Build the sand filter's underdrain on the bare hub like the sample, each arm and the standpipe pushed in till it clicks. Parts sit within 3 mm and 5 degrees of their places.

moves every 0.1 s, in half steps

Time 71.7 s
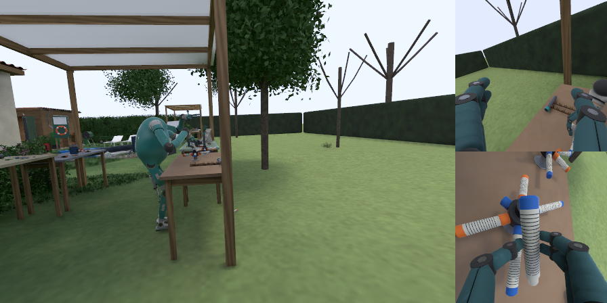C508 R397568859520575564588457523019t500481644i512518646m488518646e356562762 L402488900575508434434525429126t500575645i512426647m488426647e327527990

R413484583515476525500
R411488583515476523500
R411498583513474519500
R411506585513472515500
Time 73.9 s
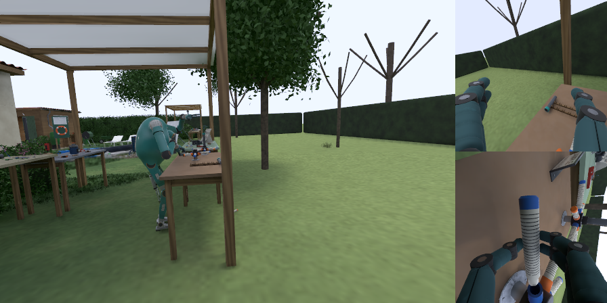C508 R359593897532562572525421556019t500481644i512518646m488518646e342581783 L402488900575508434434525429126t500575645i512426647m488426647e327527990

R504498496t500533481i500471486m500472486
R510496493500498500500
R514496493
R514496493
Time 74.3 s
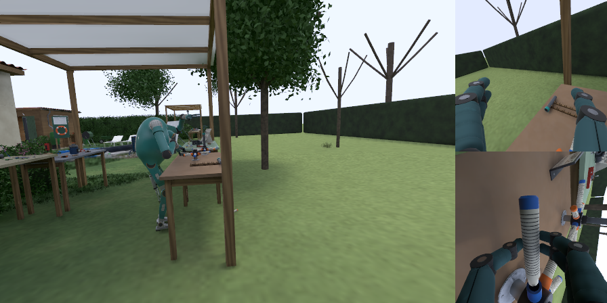C508 R361592895532562572524421557019t500481644i512518646m488518646e343580782 L402488900575508434434525429126t500575645i512426647m488426647e327527990

R514498493
R517500491
R519500491
R521500491
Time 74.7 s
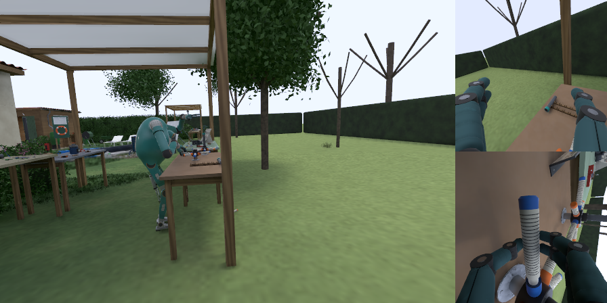C508 R364592894531562572524421557019t500481644i512518646m488518646e346578780 L402488900575508434434525429126t500575645i512426647m488426647e327527990

R523500489
R523500489
R521500491498502498500
R523500491
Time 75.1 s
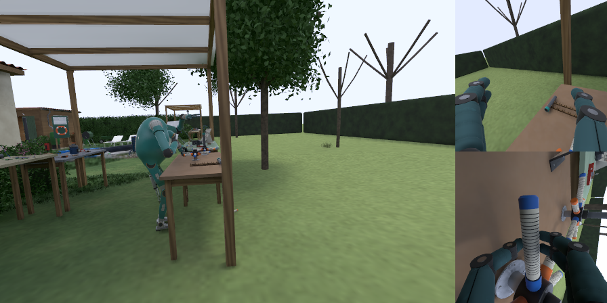C508 R367592892531562572524421557019t500481644i512518646m488518646e348576778 L401488900575508434434525429126t500575645i512426647m488426647e327527990

R527502487
R531502486498504496500
R531502486
R533502484496506496500
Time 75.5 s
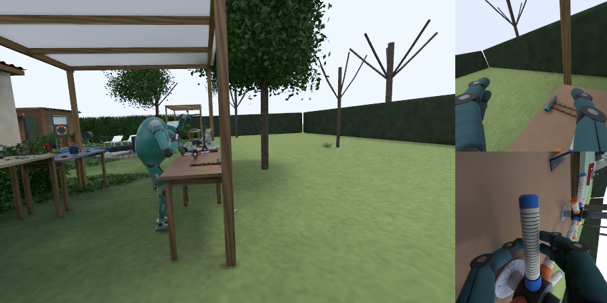C508 R368592892531562572524421557019t500481644i512518646m488518646e348576777 L401488900575507434435525429126t500575645i512426647m488426647e327527990

hold
hold
R519502491498504496500
R506500496500504498500
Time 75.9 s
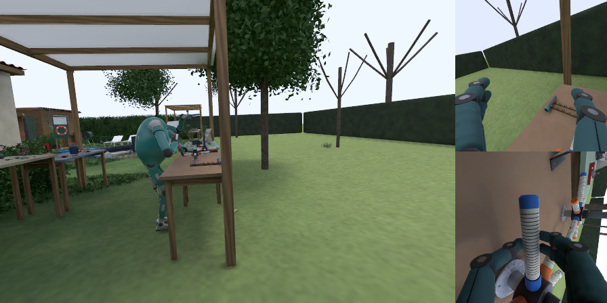C508 R368592893531562572524421557019t500481644i512518646m488518646e348576778 L401488900575507434435525429126t500575645i512426647m488426647e327527990

R498500500500502500500
R492500502500500500500t500534480i500472487m500472487
R492498502
hold
hold
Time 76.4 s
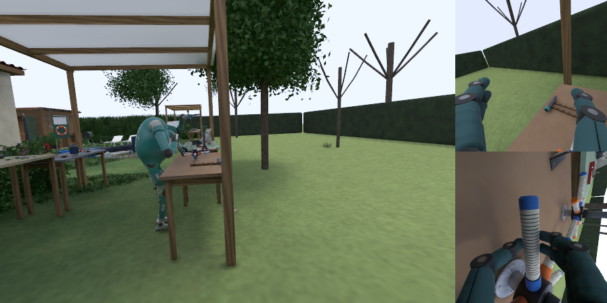C508 R368592893532562572524421557019t500481644i512518646m488518646e347577778 L402488900575508434434525429126t500575645i512426647m488426647e327527990

Rt500519492i500485494m500485494
R492498502t500501500i500499500m500499500
R490496499t500499500i500501500m500501500
Rt500497500i500502500m500502500
R492496498t500497500i500503500m500503500
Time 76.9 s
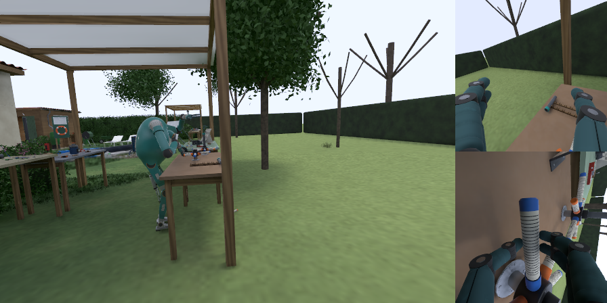C508 R367592893532562572524421557025t500479645i512520647m488520647e347577778 L402488900575508434434525429126t500575645i512426647m488426647e327527990

R494494494t500494500i500507500m500507500
R495486484500500502500t500494500
R493478478502498502500
R503476482504496508500
